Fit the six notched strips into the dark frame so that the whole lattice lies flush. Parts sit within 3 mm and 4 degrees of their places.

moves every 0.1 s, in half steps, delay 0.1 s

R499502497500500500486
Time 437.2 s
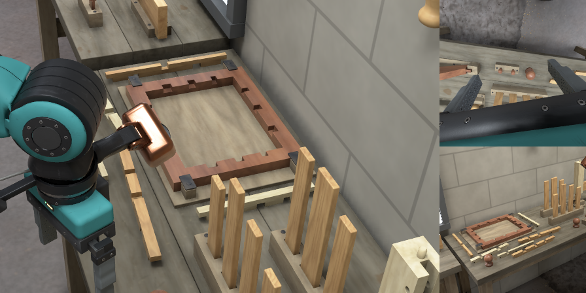C539 R466671397500600500433500574110

R498506512500496500500
R494514538500488500472
R488524576500478500500
R482532608500470500469
R477538629502464501500
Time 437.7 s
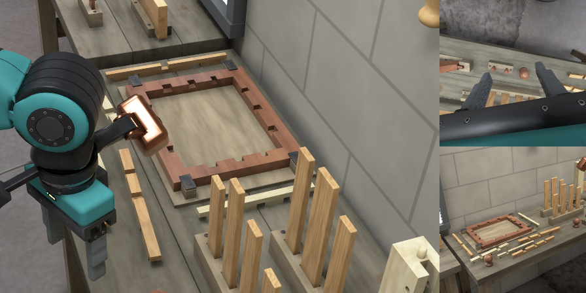C539 R465674408500600499425501566051

R475542641502460501487
R475546648502458501500
R477546650502456501500
R477546650502456501500
R475546649502456501500
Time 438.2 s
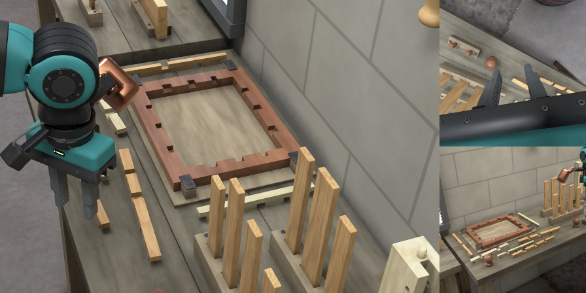C539 R459683440500600499408501540038

R475546649503456499500
R474546651504456499500
R475548649504456501500
R475550649504456501500
R475550649502456501500
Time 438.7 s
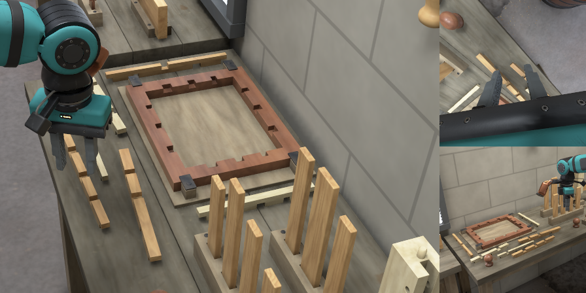C539 R454694472500600499400501508038

R475550649502456501500
R475554648502456501500
R475558648502456501500
R476568639502456501500
R478582632502458501500
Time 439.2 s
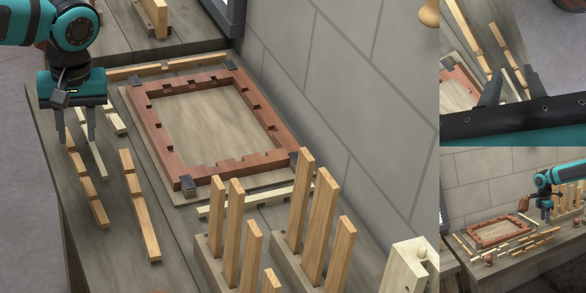C539 R448705504501600499403501475038

R484600600502466501500
R491616560504478501500
R497612522
R499594504
R501560498
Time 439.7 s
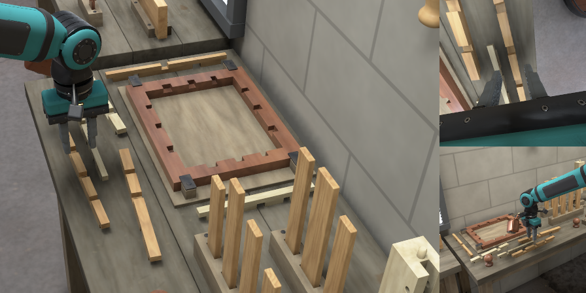C539 R446729518500600500408500460038

R499530497500500500500
hold
R501500498
hold
hold
hold
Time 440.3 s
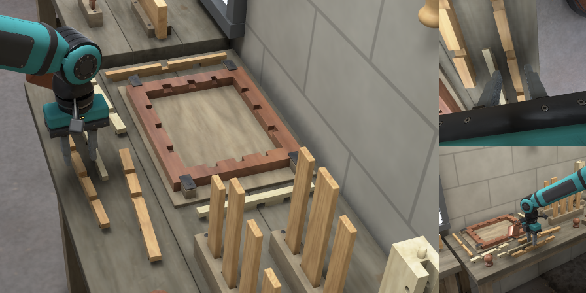C539 R446732518500600500409500460038

R499500496
R500500494
hold
hold
hold
R498514499
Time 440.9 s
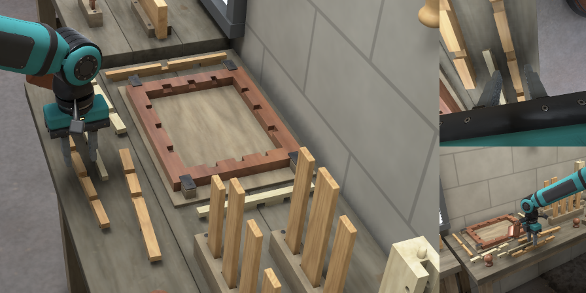C539 R446732518500600500409500460038

R498530499
R498540499
R501538498
R499530497
R501522498
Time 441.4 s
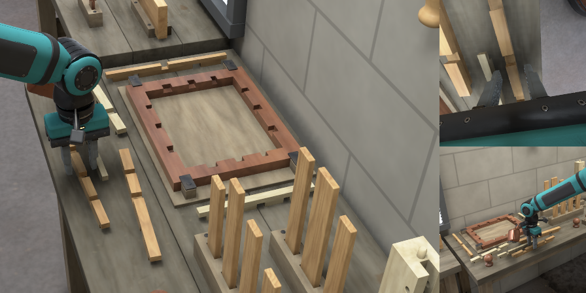C539 R446738518500600500409500460038

R501514498
hold
hold
R499500497500500500493
hold
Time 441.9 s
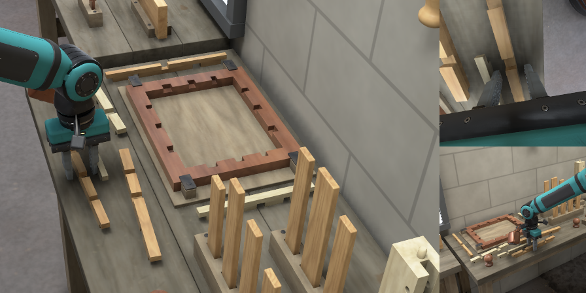C539 R446740518500600500409500460034

hold
hold
R501500498502500501469
hold
hold
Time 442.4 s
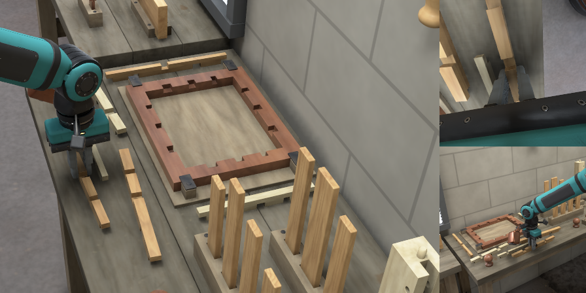C539 R446740518500600500408500460015

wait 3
R502474501500508500500
R505450504502520501500
R513432511502540501500
R522436516502558501500
R534448524499576502500
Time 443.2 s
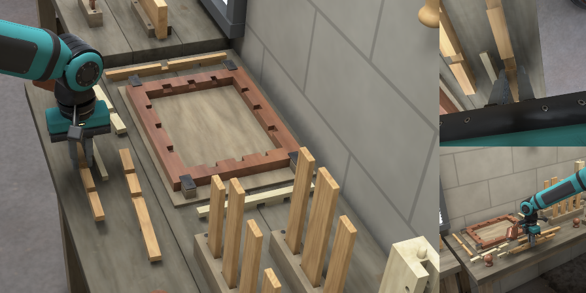C539 R448731520500600501402500479015

R543456529499586502500
R555464532498592499500
R564470535498592499500
R570478537499592497500
R575484541501592498500
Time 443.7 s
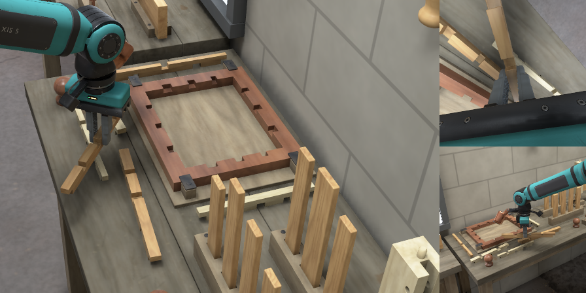C539 R458723526499600500408499539015

R576490539501594498500
R576492539500594500500
R576494537500594500500
R574492537500592500500
R574492537501592498500
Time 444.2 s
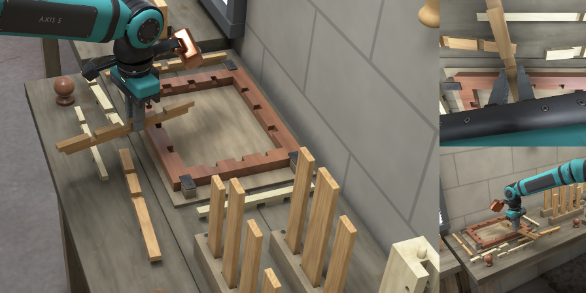C539 R474721536499600500455500589015

R572492536498592499500
R574494537498594499500
R574494537500594500500
R574496537501594498500
R572496536500592500500
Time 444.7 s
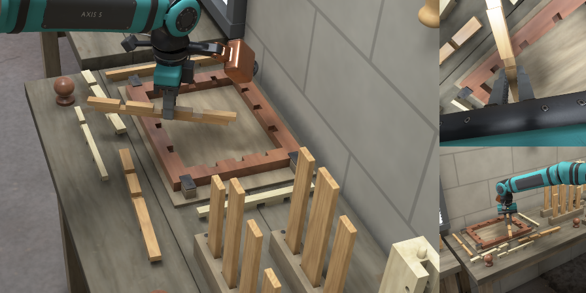C539 R492719545499600500531500595015

R572500536500592500500
R572502536500592500500
R569508535500588500500
R564512531500580500500
R549522524500564500500
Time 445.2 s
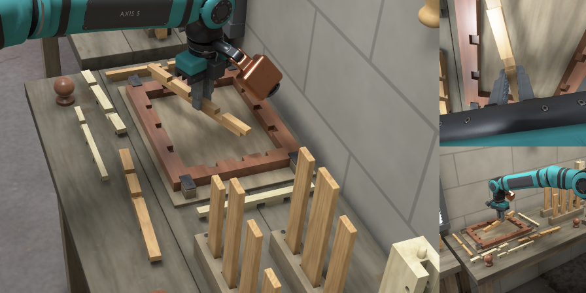C539 R506720553500600500581500559015

R535526516500544500500
R517520507500524500500
hold
hold
hold
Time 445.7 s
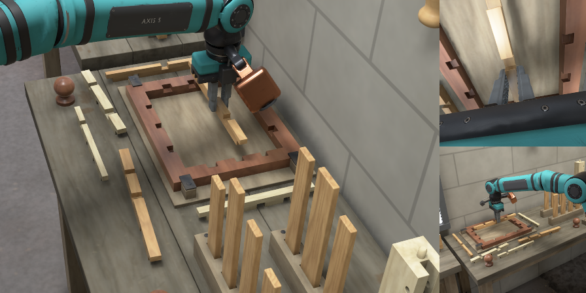C539 R512724556500600500593500536015

hold
R499510497
R499520497
R497532497
R499534497
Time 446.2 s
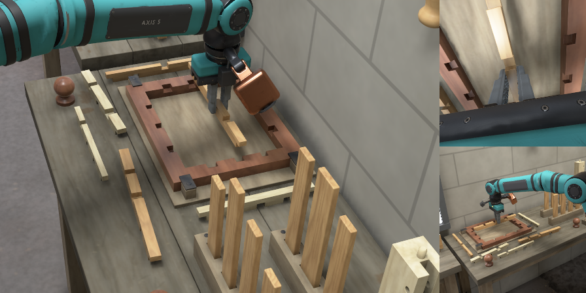C539 R512727556500600500593500536015

R499534496
R499530496
R499526496
R499522497
R499516497
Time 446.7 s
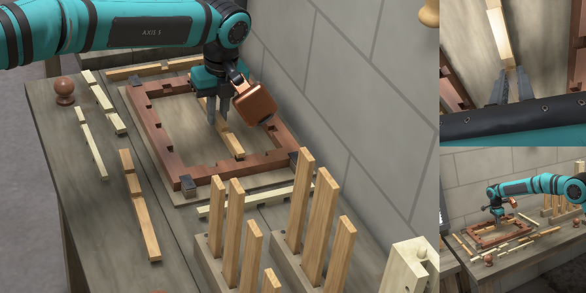C539 R512734555500600500593500536015

R501514498
R501514498
R501516498
R499516497
R499514497
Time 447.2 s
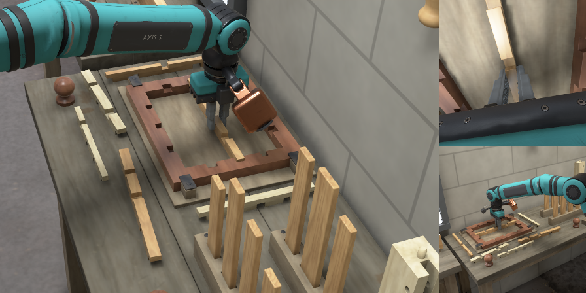C539 R512737555500600500593500536015

R499510497
hold
hold
R501504498500500500514
hold
hold
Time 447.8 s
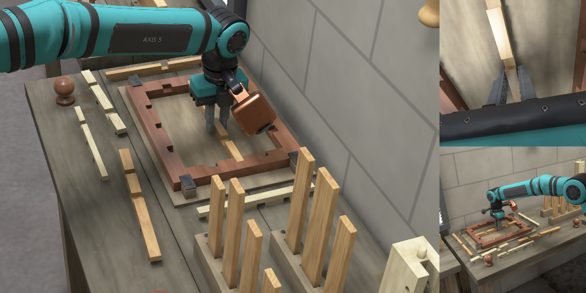C539 R512738555500600500593500536029

R499498497
R499484497
R499462497
R496438499500494500500
R492426499500484500500
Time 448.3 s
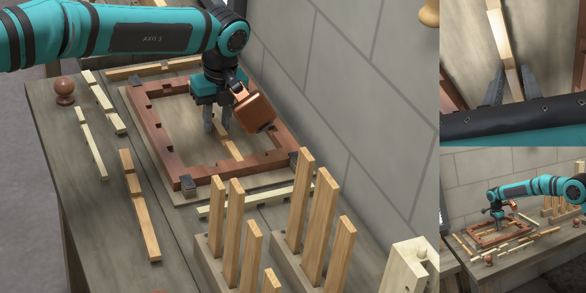C539 R511733555500600500593500537029

R480428502500464500506
R467436506500438500500
R453444508502418501505
R448452511502406501500
R446458510502404501500
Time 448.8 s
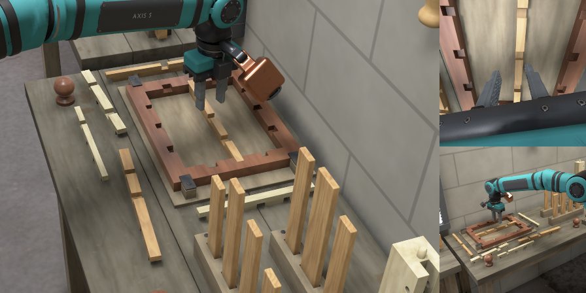C539 R505721557500600500572500569040

R444462509500402500500
R442466511500402500500
R441468513501402498500
R437472513503402499503
R432478516502402501500
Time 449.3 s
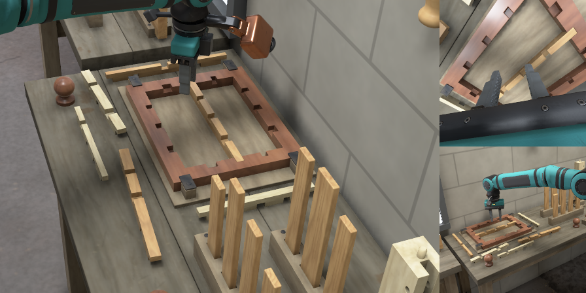C539 R493713560500600500507500600041

R428482515502404501500
R423490517500404500500
R418492520500404500500
R416500519500404500500
R417506522501404503500
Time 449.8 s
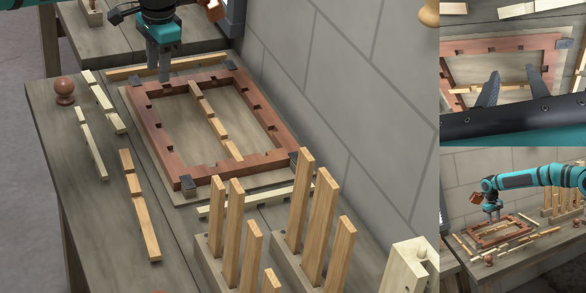C539 R477710564501600500438501578043

R420512518501404503500
R427518518501402503500
R434522514502402501500
R441528514502402501500
R448536512500404500500
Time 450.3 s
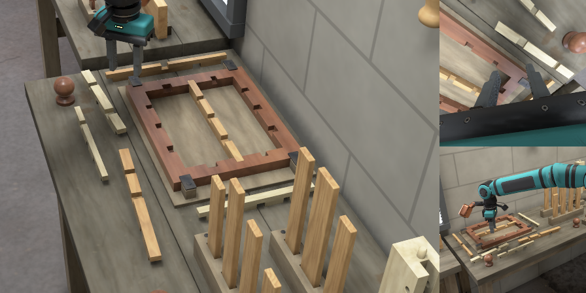C539 R461713568500600500401500516043

R456548511500410500500
R463564509500420500500
R475574505499442502500
R485574501499468502500
R494556498
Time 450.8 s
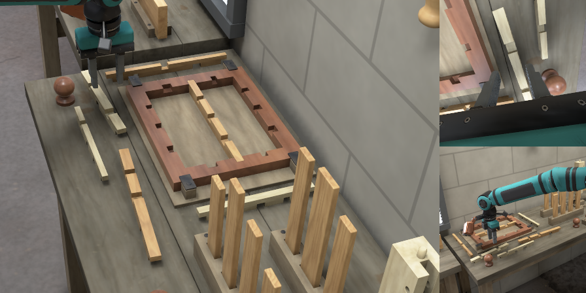C539 R452727571500600500410500456043

R499532497502498501500
hold
hold
hold
R501514498
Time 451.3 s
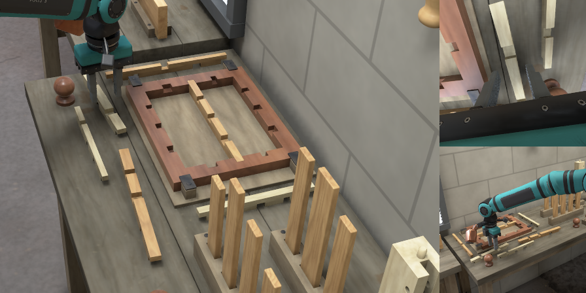C539 R452731571500600500411500455043

R498530499
R498540499
R498536499
R501528498
R501522496
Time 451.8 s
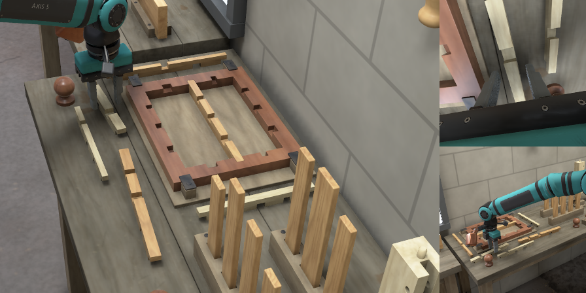C539 R452738571500600500411500455043

R501514498
hold
R499500497
R499500497500500500492
hold
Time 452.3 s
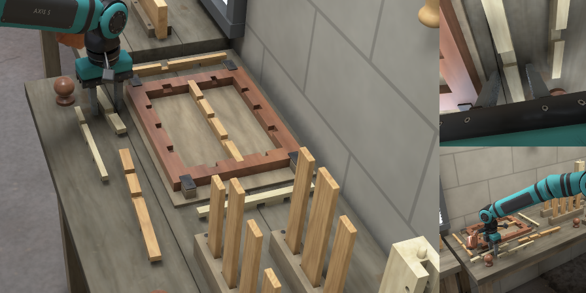C539 R452740571500600500411500455036

hold
R501498498
R501498498500500500465
hold
hold
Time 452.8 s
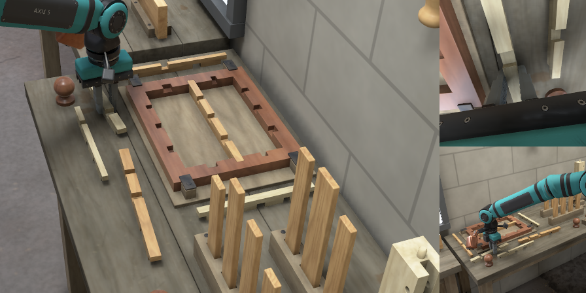C539 R452740571500600500411500455019

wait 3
R504472493500508500500
R511444487500518500500
R527418475503540499500
R546414460503560499500
R576428447503576499500
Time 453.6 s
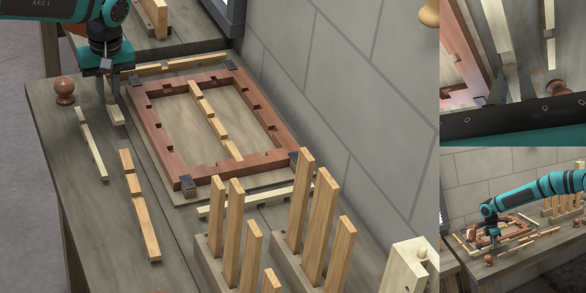C539 R457727567500600501402501480019

R596446437501584498500
R609464435501586498500
R613476436498586499500
R616484439500586500500
R618490440498586499500
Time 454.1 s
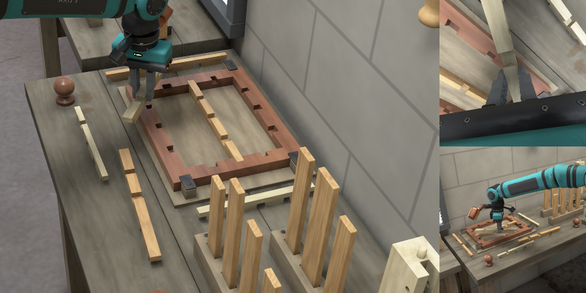C539 R478720555500600500407500537019

R618490440500586500500
R616492439500586500500
R611502441500582500500
R603510447500576500500
R578524460500558500500
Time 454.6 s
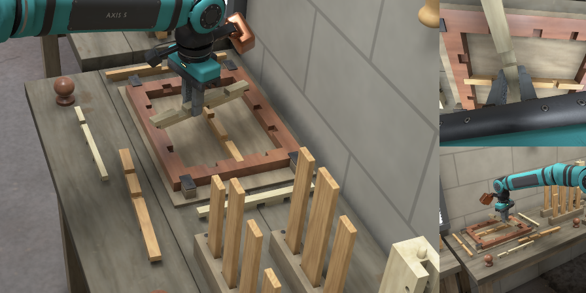C539 R503720543500600500448500585019

R553528473500540500500
R526524485499520497500
hold
hold
R501500498
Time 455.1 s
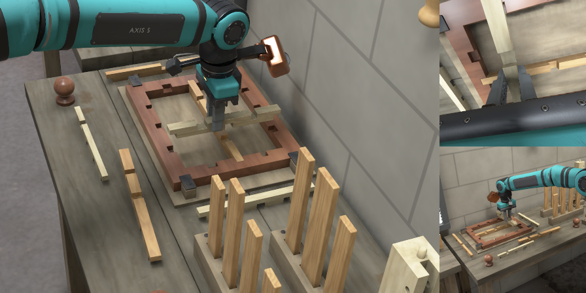C539 R510724540501600500464500593019

hold
hold
hold
R499512497
R499524497
R499534497
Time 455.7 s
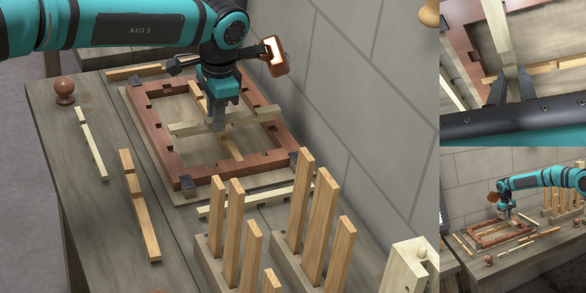C539 R510725540501600500464500593019

R501536498
R501534498
R501530498
R501524498
R499520497
